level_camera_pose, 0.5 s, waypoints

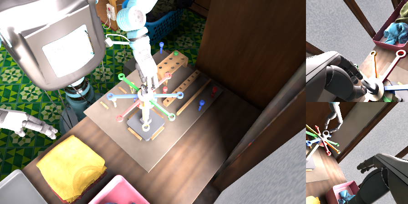R -327 638 285, 34 94 -4, 93 -34 -11, 96, tips 15 -12 123, 21 106 124, 4 106 125. L -12 668 489, 0 100 0, -55 0 84, 17, tips 15 -31 124, 21 -62 125, 4 -63 125. Base. Camera 991, 1 85 53, 100 -2 0
R418660321534594496593466489096t500500500i500500500m500500500 L497667372500600500445500584017t500500500i500500500m500500500 B500500500

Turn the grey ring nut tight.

R418659321 L496667373500600500400500503016t500500499i500501500
